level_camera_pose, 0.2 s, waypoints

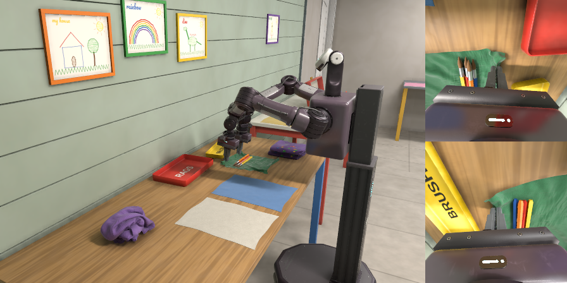R 156 674 1902, -10 99 5, 85 11 -51, 2. L 78 672 1781, -9 99 7, -85 -11 51, 2. Base. Camera 1486, 0 31 95, 100 0 0
R539669726490599505585511449002 L519668695491599507415489551002 B500500500

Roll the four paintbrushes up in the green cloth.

R540667725486599506585515449000 L520666694488599509415485551005
